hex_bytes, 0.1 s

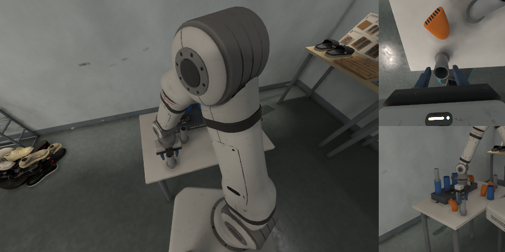R -94 640 320, -2 100 -2, 96 2 29, 55. Base. Camera 753, 0 79 62, 100 0 0

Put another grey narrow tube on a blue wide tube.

7FF7FC74F800800800802800800800
